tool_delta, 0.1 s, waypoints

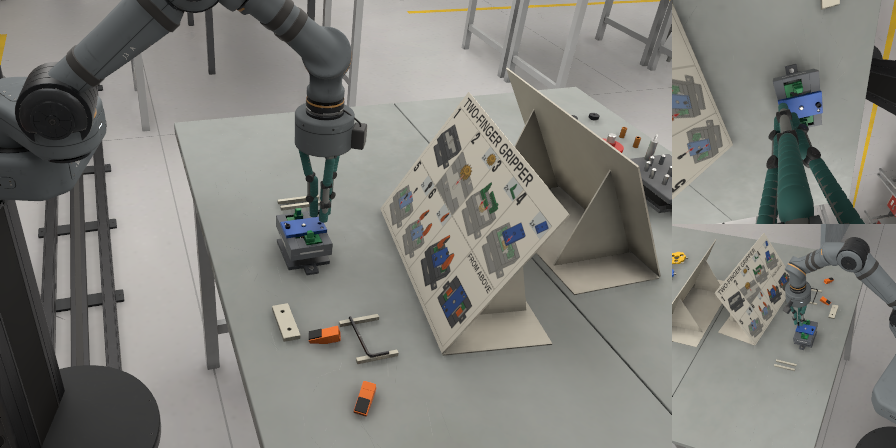R 11 682 1017, 1 100 -1, -67 0 -74, 12. Base. Camera 777, 3 57 82, 100 -6 0

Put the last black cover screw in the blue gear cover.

R500500508499500500498 B500500500
